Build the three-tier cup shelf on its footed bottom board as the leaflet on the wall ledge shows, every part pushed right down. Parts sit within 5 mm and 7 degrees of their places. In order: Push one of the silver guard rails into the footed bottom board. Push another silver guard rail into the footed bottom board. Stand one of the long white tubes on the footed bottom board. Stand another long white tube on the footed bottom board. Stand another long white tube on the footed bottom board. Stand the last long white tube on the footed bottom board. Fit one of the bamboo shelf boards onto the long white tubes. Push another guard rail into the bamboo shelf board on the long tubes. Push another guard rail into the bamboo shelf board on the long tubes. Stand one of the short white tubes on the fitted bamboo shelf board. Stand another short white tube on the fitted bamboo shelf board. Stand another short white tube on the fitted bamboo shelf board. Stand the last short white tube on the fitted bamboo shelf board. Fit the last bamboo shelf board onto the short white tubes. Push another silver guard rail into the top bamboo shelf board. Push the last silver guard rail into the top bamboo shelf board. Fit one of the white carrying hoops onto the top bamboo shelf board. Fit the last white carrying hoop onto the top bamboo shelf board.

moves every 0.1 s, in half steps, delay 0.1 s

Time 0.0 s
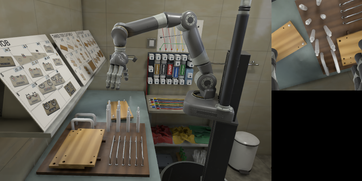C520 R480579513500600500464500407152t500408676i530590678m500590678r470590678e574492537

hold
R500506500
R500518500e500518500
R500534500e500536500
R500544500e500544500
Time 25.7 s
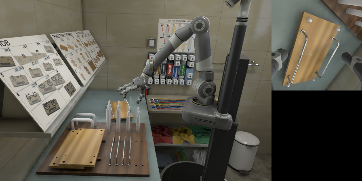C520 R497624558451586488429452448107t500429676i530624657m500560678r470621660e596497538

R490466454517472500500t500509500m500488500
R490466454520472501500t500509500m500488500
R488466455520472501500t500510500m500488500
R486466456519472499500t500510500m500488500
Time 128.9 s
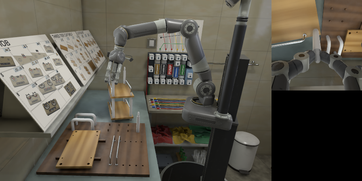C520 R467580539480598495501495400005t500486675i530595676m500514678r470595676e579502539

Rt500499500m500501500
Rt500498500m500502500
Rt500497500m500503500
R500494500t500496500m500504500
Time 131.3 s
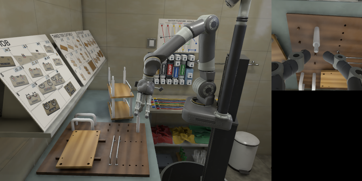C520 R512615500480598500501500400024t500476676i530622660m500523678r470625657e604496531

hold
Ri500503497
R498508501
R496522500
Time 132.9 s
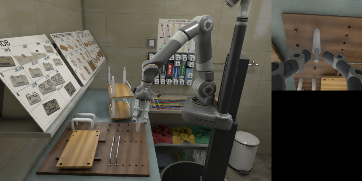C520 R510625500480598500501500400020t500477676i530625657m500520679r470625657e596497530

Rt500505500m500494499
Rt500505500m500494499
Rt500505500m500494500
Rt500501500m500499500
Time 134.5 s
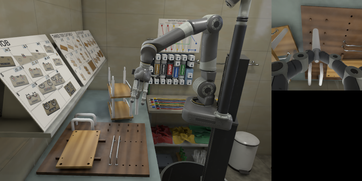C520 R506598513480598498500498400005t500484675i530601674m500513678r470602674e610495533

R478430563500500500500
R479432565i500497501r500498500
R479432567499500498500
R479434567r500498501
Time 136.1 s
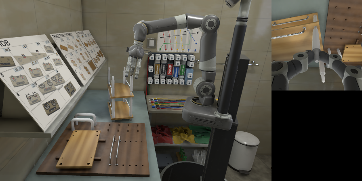C520 R497573546480598496501496400005t500484675i530595676m500513678r470595676e608495536

R501524497
R500522500
R500524500
R500522500
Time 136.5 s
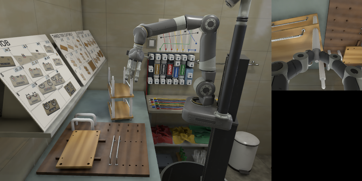C520 R497578545480598496501496400005t500484675i530595676m500513678r470595676e607495536

R500514500
hold
hold
R500502500499502498500t500504498m500493497
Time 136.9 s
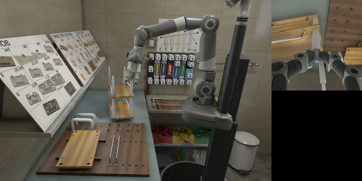C520 R497580545480598496501496400005t500484675i530595676m500513677r470595676e607495536

R500500500t500499500m500499500
Rt500498500m500501500
Rt500497500m500503500
Rt500497500m500504500
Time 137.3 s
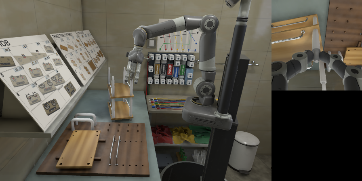C520 R497580545481598496500496400009t500482675i530595676m500514678r470595676e607495536

R500494500t500493500i500509496m500507500r500508496
R501468497t500495500i500517491m500506500r500517491
R501444491498502501500i500517490m500505500r500517490
R495446465494512502500t500498500i500516489r500516489
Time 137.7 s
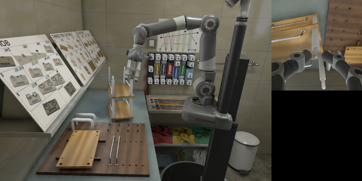C520 R497576545480598496500496400021t500477675i530606670m500521678r470607670e607495536

R487464436493524503500i500514489r500514489
R480494418491530504500i500511492r500511492
R475518413488532507500i500507495r500507495
R474532414486532508500
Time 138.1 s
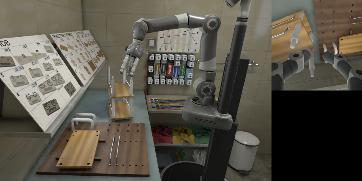C520 R493571530477597494482489402024t500475675i530623658m500522678r470623658e608495535

R474536414485532506500
R472540414487532505500r500501499
R470542415488532507500i500501499
R468544416486532508500
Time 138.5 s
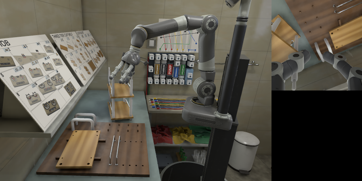C520 R487579511471595491458479412024t500475675i530623658m500523678r470623658e604496534

R467544418486532508500i500502498
R464548422486532508500
R462550423486530508500
R460550428486530508500
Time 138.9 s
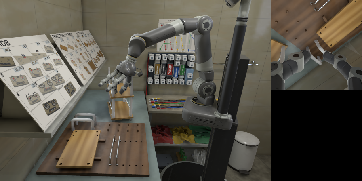C520 R479589493464593490439469427024t500475675i530623659m500523678r470623658e595497531

R457552431486532508500
R453554433486532508500
R451556433488532507500e446526453
R448556437487532510500
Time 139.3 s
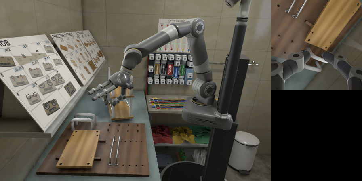C520 R469600478458590491425460448024t500475675i530623659m500523678r470623658e583501526

R448558437487532510500
R447560439486532508500
R444560441488532507500
R441562444488530507500
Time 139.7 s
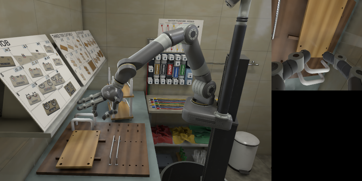C520 R458613464452587493416452473024t500475675i530623659m500523678r470623658e571509513

R437562450489526509500
R430562461492522507500
R424560472493516505500
R419560486495508504500
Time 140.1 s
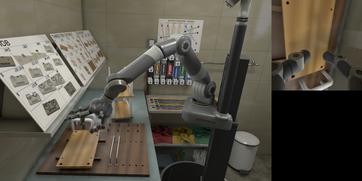C520 R443626453448585497415448493024t500475675i530623659m500523678r470623658e559522499

R418556499
R430548503
R445536503
R469518504
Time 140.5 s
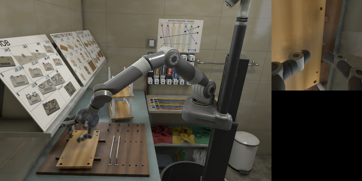C520 R427638452448585497415447496024t500475675i530623659m500523678r470623658e546538495

hold
hold
hold
hold
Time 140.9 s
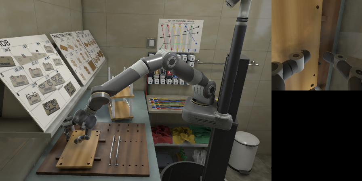C520 R425639452447585497416447496024t500475675i530623659m500523678r470623658e543542495

hold
Rt500504501i500498502m500499501r500497502
Rt500519502i500479515m500493503r500482514
Rt500543498i500432531m500493508r500437531
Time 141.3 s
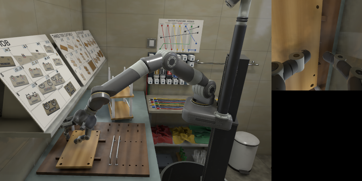C520 R425639452447584497416446495022t500477676i530621661m500522679r470620662e543542495

R500500500t500562485i500407527m500491509r500412527
Rt500556480m500492506r500414514
Rt500539481i500463501m500489501r500447502
Rt500531479i500485499m500481499r500475498
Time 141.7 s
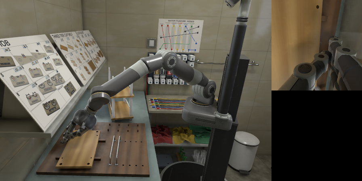C520 R425639452447585497416447495000t500520676i530525691m500535691r470529692e543542495

Rt500520485m500478499r500489498
Rm500476499
R487506501t500517486i500498499
R464518502t500521482i500497499m500478498
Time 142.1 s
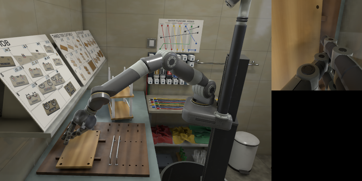C520 R424639452447584497416446495000t500520676i530516690m500537692r470512689e543542495

R455530501i500496499m500480498
R466534501t500521482m500481499
R487528501t500520482
R509520501501500502500t500524477
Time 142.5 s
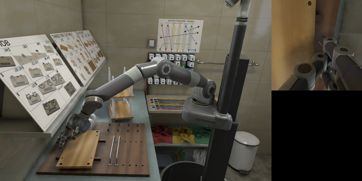C520 R416646452447585497415447495000t500521674i530512689m500538692r470511689e537552494

R526512500t500520482m500481499
R534504499t500521479
R541500501t500519481m500482499
R541500501t500518482i500498499
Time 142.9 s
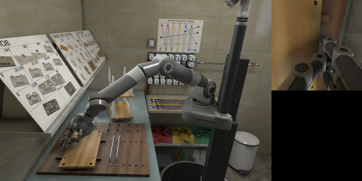C520 R422648452446584497416446495000t500520673i530513689m500538692r470513689e539549493

R535496501t500519481r500498500
R528486500t500520482
R524474501500502494500t500521481
R522464502501502487500t500520483i500499500
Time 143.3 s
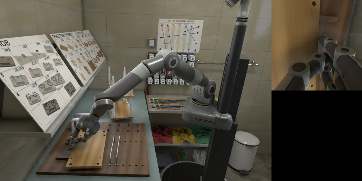C520 R429646452447584497416447495000t500519673i530511689m500536692r470512689e544542492

R525468503501502476500
R534480504500504468500m500485498
R540488503500504463500i500501500m500485499
R544492502502502462500t500520484i500501500
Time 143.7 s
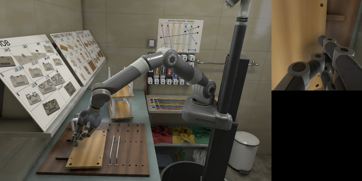C520 R437640453463593499407463498000t500518673i530511689m500536692r470511689e544540497

R539492501501502465500m500490499
R532494500501504470500t500520485
R522496502500502478500t500521485m500490498
Rt500520485
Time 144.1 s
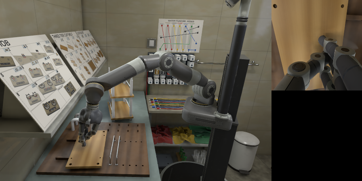C520 R445639453486599500401486499000t500518673i530512689m500536692r470511689e540545498

Rt500519485m500492499
Rt500516487
Rt500519484
Rt500510491i500506501m500494500r500507501
